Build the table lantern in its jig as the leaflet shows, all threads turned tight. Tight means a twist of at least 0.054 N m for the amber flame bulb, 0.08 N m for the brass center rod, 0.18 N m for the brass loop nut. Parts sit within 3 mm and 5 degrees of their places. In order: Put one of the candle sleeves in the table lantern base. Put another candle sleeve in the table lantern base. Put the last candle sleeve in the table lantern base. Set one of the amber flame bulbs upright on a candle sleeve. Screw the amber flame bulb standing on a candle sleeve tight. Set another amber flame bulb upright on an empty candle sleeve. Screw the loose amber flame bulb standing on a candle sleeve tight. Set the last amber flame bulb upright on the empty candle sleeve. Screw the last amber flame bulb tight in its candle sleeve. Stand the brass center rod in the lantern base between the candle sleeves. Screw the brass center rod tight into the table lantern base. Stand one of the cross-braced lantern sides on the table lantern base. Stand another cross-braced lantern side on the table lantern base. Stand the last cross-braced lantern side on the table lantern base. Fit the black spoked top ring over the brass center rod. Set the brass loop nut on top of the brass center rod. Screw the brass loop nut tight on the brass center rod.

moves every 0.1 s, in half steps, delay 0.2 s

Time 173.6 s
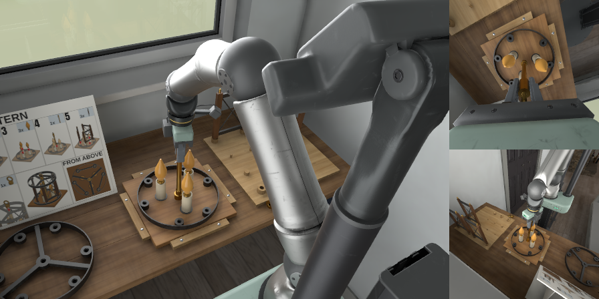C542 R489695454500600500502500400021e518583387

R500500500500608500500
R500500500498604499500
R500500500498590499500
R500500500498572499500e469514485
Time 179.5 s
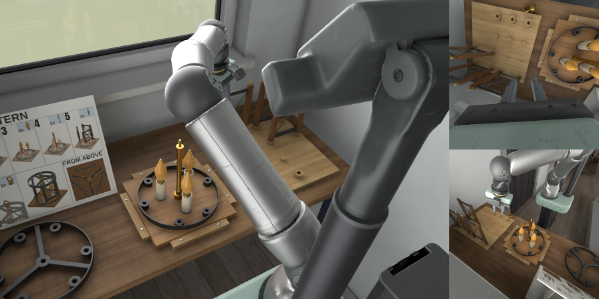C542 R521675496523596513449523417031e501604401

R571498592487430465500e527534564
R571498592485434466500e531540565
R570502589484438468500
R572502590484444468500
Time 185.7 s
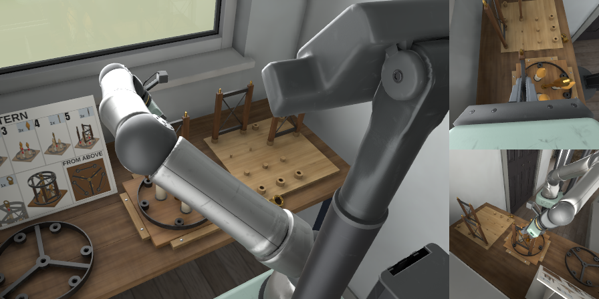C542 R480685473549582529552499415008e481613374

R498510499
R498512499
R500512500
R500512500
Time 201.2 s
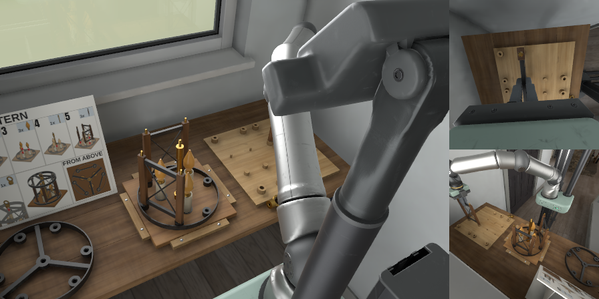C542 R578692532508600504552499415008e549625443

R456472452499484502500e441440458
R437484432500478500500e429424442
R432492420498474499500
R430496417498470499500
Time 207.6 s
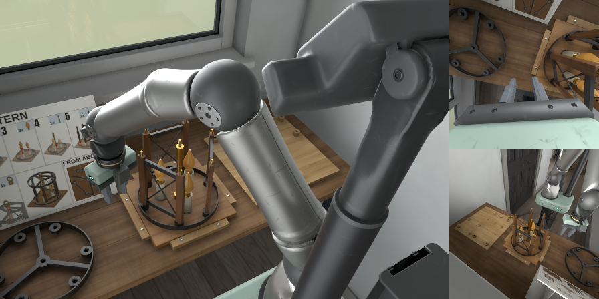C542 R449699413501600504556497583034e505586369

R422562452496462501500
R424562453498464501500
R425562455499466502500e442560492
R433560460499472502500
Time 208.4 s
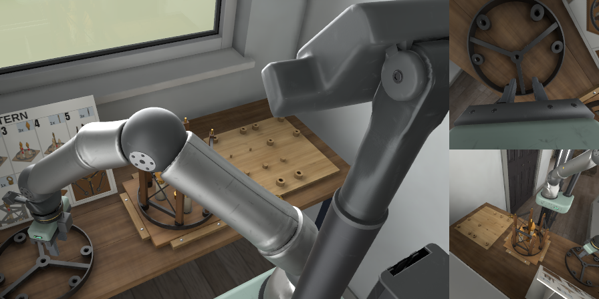C542 R418726394501600500509500600034e482610370

hold
R498500499500500500500
hold
hold
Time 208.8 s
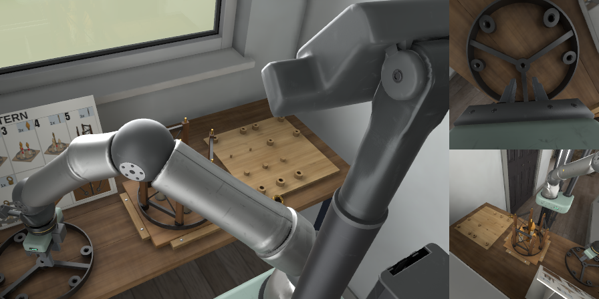C542 R416731393500600500506500600034e480612370

R502512501
R500526500
R500534500
R500532500
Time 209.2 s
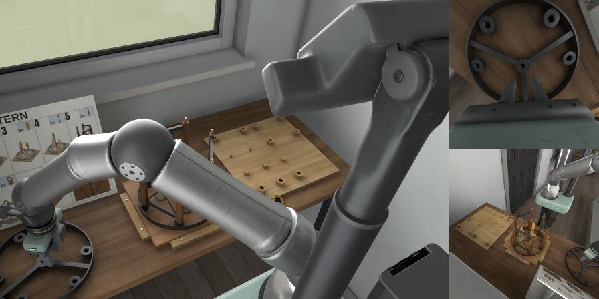C542 R416733393500600500506500600034e479614370

R500524500
R500518500
hold
R499502502
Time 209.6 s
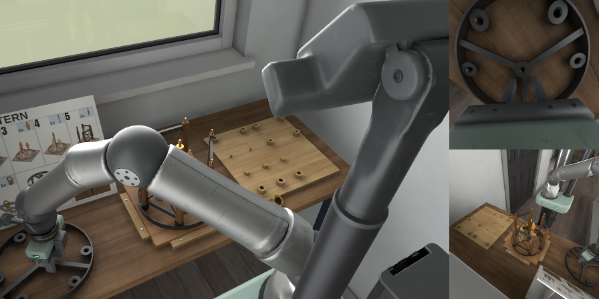C542 R416739393500600500506500600034e477618371

R499500502500500500466
hold
hold
hold
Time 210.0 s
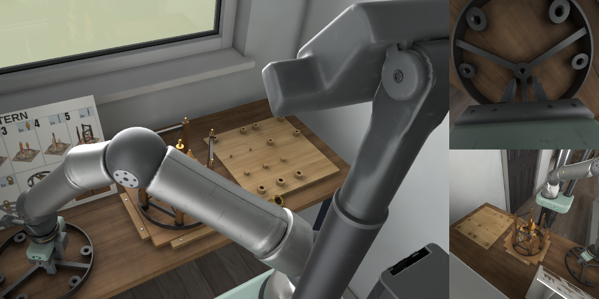C542 R416740393500600500506500600017e477618371

hold
hold
R504474501
R508448502
R519424507
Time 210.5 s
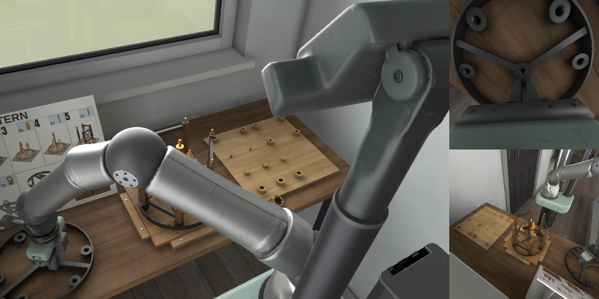C542 R417738393501600500506500600012e478617371

R532412511
R543406517500506500500
R551406519500512500500
R553408519500518500500
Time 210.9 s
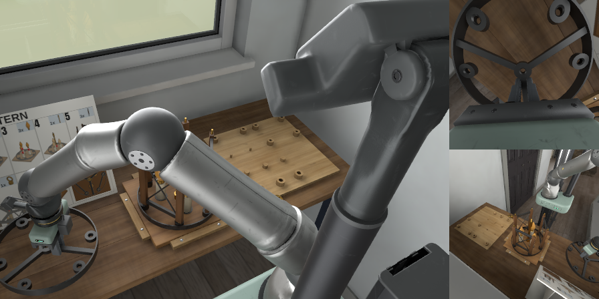C542 R423720396500600500508500600012e487603370

R553408519500522500500
R552410521500526500500
R554412522500528500500
R557412525500530500500e563452483
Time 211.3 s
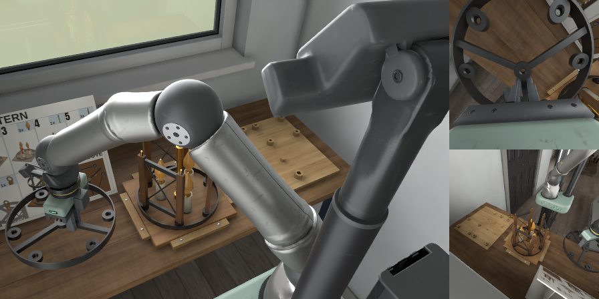C542 R435700400500600500524500597012e501589369

R558416529500530500500
R560422536500532500500
R566430546500534500500
R569444556500532500500
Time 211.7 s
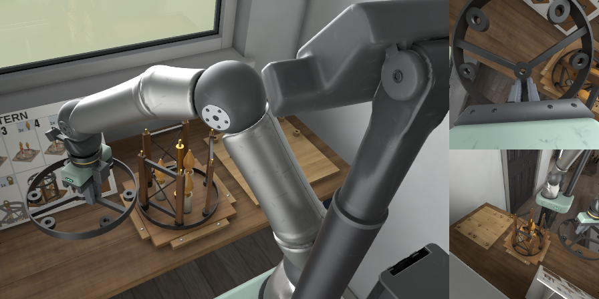C542 R447682407501600500546500589012e515580366

R571456564500532500500
R574470569500532500500
R576482570500530500500
R577490570500528500500
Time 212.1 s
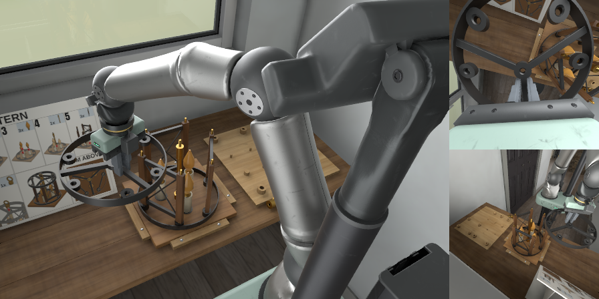C542 R463673420501600499567500575012e526575368

R577496570502528501500
R576500568502524501500
R573502565500520500500
R566506559500516500500
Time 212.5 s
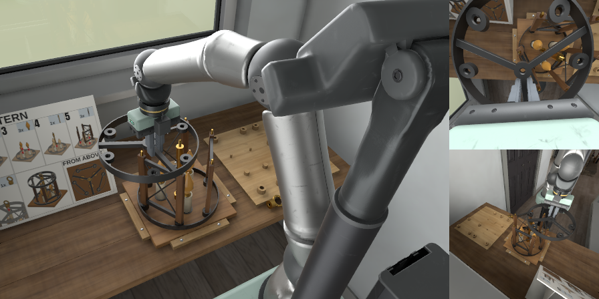C542 R480672436500600499580500559012e531574372

R555512547502510501500
R538520534
R523524521e485508510
R510516509e486506504
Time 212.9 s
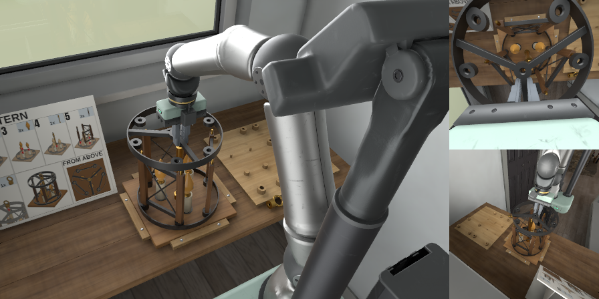C542 R492675446500600499585500553012e531575376

Re496502501
hold
hold
hold
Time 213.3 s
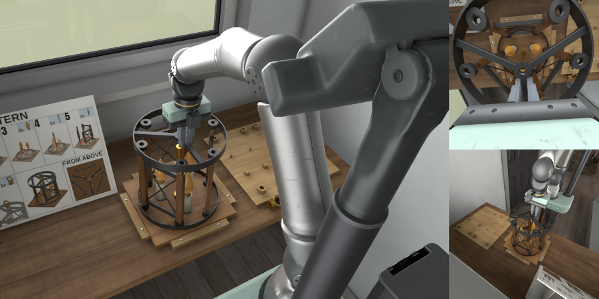C542 R493678447500600499585500553012e529575377

hold
R500500500
R498504501
R498508501500502500500
R500508500
R500508500
R500510500
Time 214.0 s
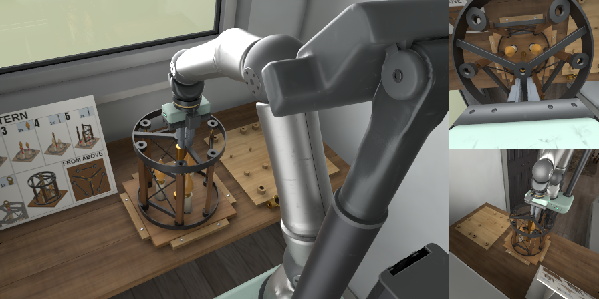C542 R493679448500600499585500552012e528576378

R500510500
R500508500
R500508500
R500510500
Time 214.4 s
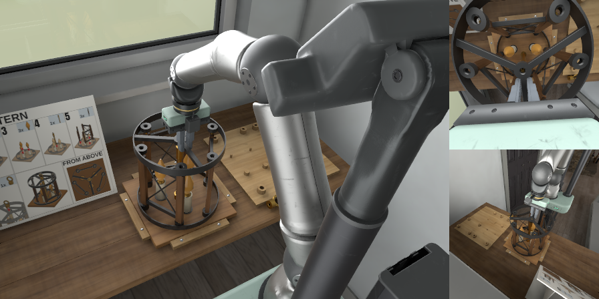C542 R493682448500600499585500552012e527576378

R500508500
R500508500
R500506500
R500502500
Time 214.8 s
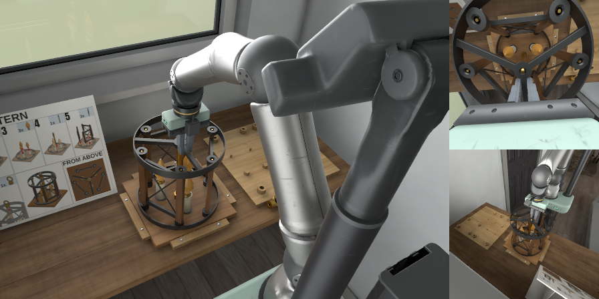C542 R493684447500600499585500552012e526577379

hold
R500500500
hold
R500502500500500500516
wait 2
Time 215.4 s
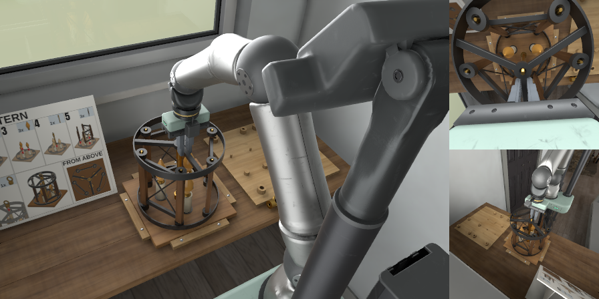C542 R493685448500600500585500552012e526577379

hold
R500492500
R500468500
R508450500498502501525
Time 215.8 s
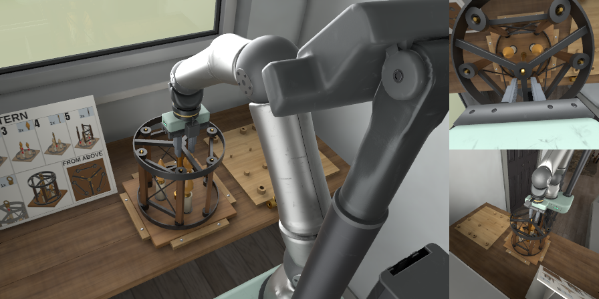C542 R493685448500600500585500552028e526577379

R529450502496512505500
R553464503493522510500
R580480504487534517500
R596494507481544522500
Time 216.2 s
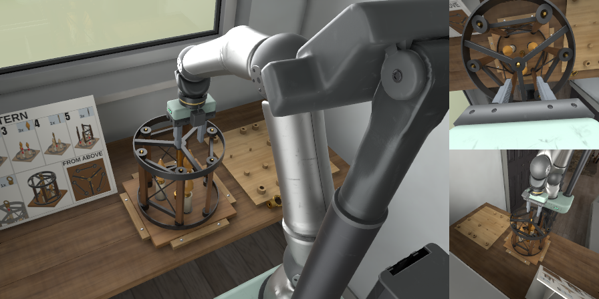C542 R499675448496600497590505544053e534574377

R600510508476550524500
R598522508472552523500
R593534510469554522500
R587544509465554521500
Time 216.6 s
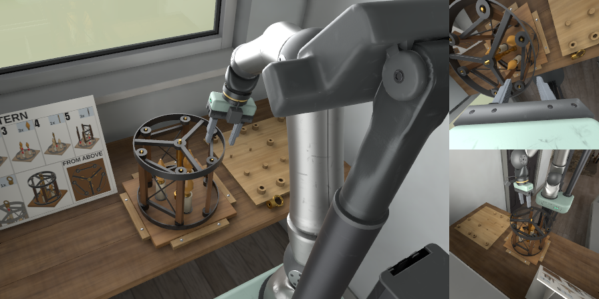C542 R520676450476596485596526507053e541573381

R581556509461554520500
R576564510458552517500
R572570510456548516500e502572623
R568574509454544514500
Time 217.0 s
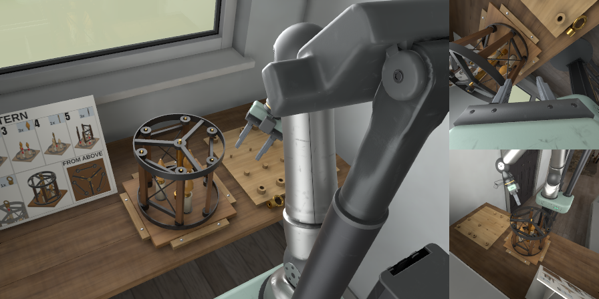C542 R538688452453584473585534459053e541582402

R564578508455538512500
R560580507460532509500
R560580509467526507500
R556578508476518505500
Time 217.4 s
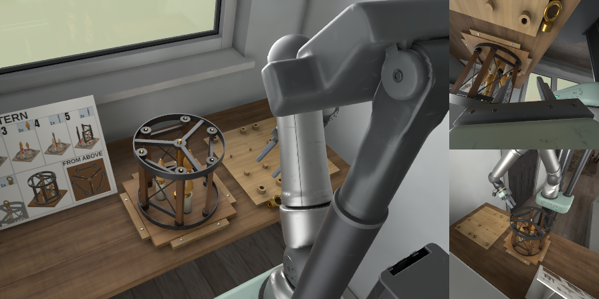C542 R553705454436568464565522427053e546601427

R548574508487508502500
R534566504e522560538
R516554501
R505542497
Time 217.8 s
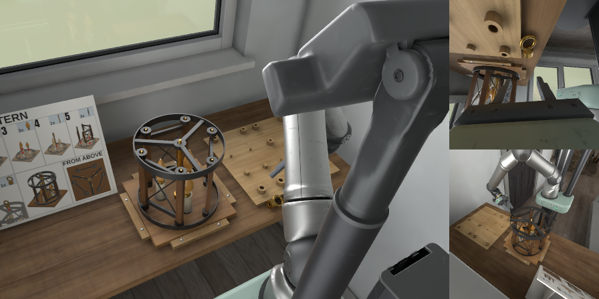C542 R563721455431562461558514420053e555618440

R501522498
R500506500
hold
hold
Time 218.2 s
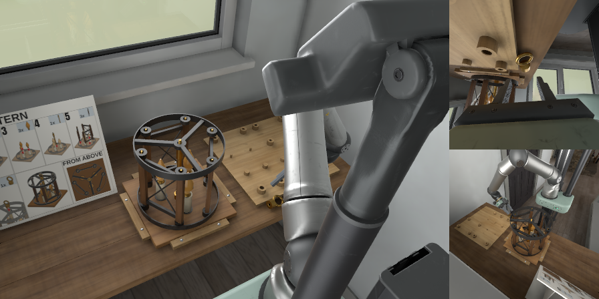C542 R564726455432562461558514420053e556622442

R491516495
R486534492500502500500
R484540489
R486534492500502500500
R489526495501502498500
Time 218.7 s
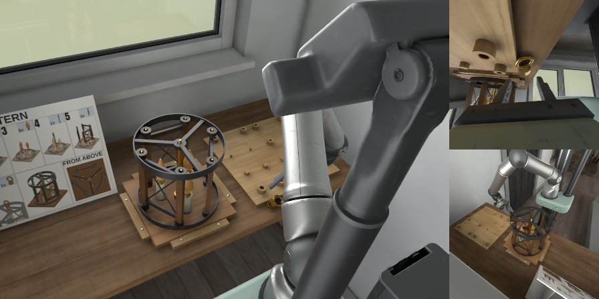C542 R562731454431562462557514419053e555625443

R493518496
hold
R498502499
R500500500500500500460
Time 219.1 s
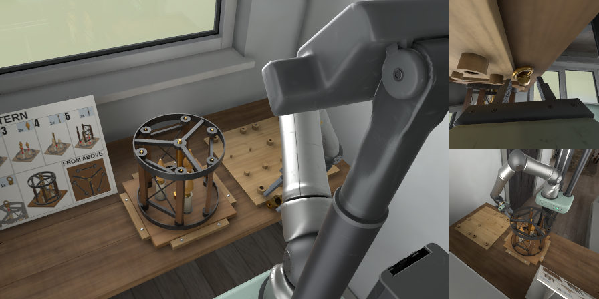C542 R559736452431562463557514419053e555627444

R500500500500500500460
R500500500500500500460
R500500500500500500490
R500500500500500500490
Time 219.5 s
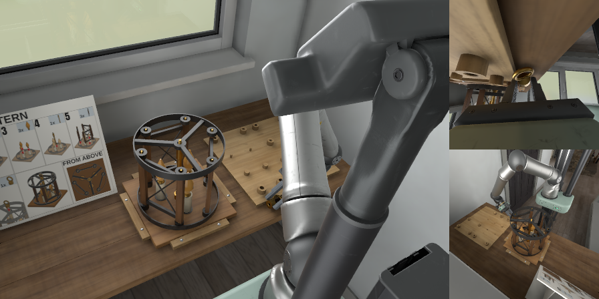C542 R559736453431563463557514419026e555627444

R500500500500500500490
hold
hold
hold
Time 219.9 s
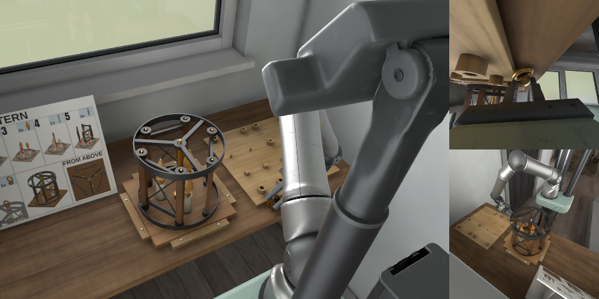C542 R559736452431563463557514419026e555627444

hold
R500474500503498503500
R496446501509492505500e489458480
R484424499524478511500e483434466
R467410499539462517500e484420454
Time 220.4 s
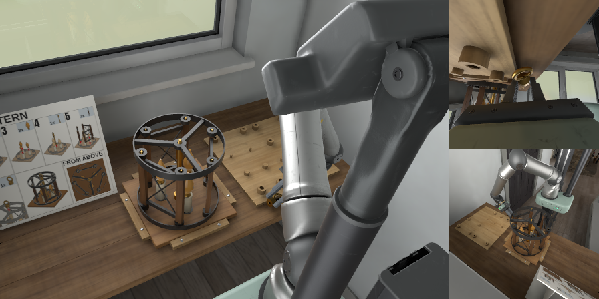C542 R559731453431563463558517421025e554622442

R461402499549450525500
R454402499554444528500
R454404501558440529500
R452406501561436532500
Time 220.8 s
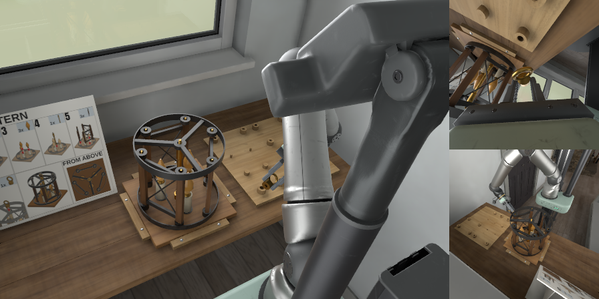C542 R551710452434564462574551457025e551604430

R452410501563432535500
R450416500563432535500
R444420500561432534500e496454443
R437426502561432534500e492462448
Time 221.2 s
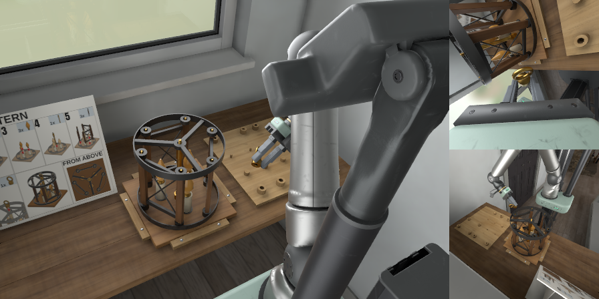C542 R540690452437566460562574524025e552589415

R430436505561432534500
R422444504558432536500
R412454503556432535500
R403464505556432535500
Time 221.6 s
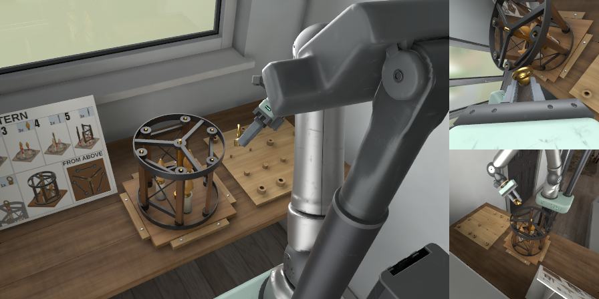C542 R525676453440569459516560578025e551582405

R400478506555434535500
R398492506549440533500
R410506503538450528500
R422514502531460522500
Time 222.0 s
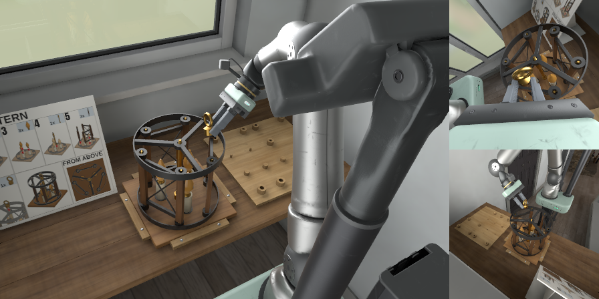C542 R503671454443570457461522589025e547581403

R447524503523474515500
R468528501514484510500
R485520500507492506500
hold
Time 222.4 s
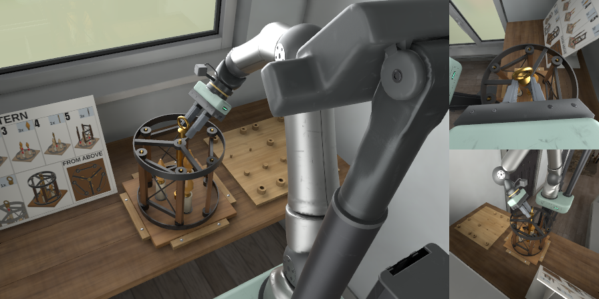C542 R490675454444571457440501580025e544584407

hold
R502498499500500500500
hold
R500504500499500502500
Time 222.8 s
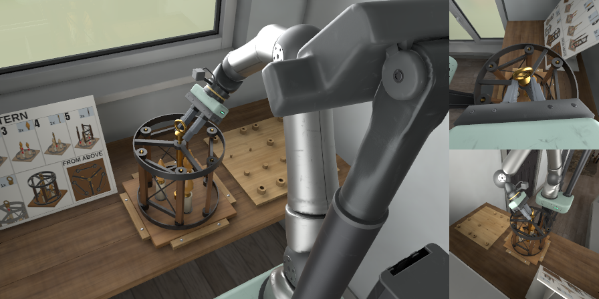C542 R490676454444571457439499579025e544584407

R500510500499500504500
R500514500499500504500
R500514500
R500512500
R500508500
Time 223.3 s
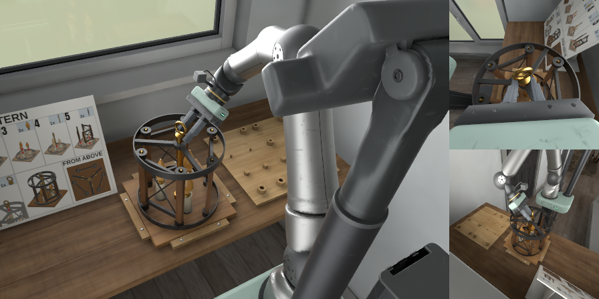C542 R490678454442569457439498579025e544585409

hold
R500504500
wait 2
R500500500
hold
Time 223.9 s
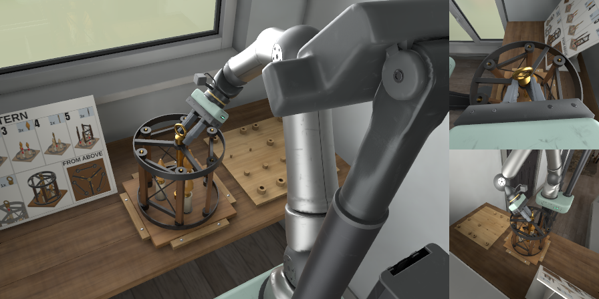C542 R490680454442569457439499579025e544586409

hold
hold
R500500500500500500529
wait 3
R500500500501494498500
